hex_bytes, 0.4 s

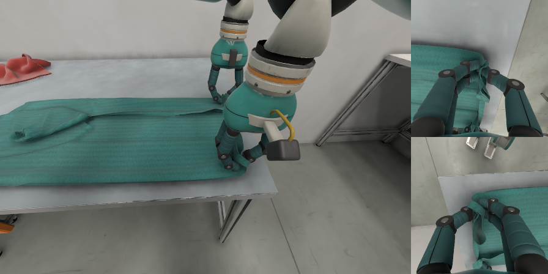R 60 215 148, -8 100 -1, -99 -8 -6, 0, tips 0 -9 145, 12 4 146, -12 5 146. L 51 213 372, -6 100 -1, 100 6 7, 1, tips 0 12 146, 12 -6 146, -12 -6 146. Base. Head 26 46. Camera 397, 0 72 70, 100 0 0

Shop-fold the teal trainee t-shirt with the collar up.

80582A6B88438177FAFFF8008008008008008008008008007FD7D36B67DA8057FEFFF800800800800800800800800800800800800800800
